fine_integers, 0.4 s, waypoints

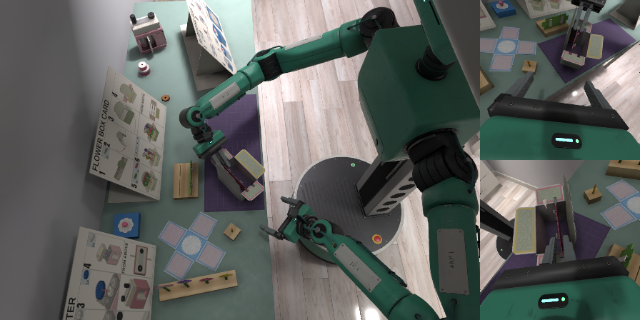R 617 -2 891, -42 62 -66, 83 56 0, 14. L 480 212 937, 55 -57 -61, -72 -70 -1, 106. Base. Camera 612 540 1989, -4 -45 -89, -99 14 -2
61733,-161,89114,-10977,-20713,-5032,1433,47952,21171,93713,23447,-9967,11607,10559,0,0,0

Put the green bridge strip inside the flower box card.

65713,-4367,92548,-12840,-19868,-5876,1433,47951,21176,93712,23453,-9977,11611,10559,-5,15,3
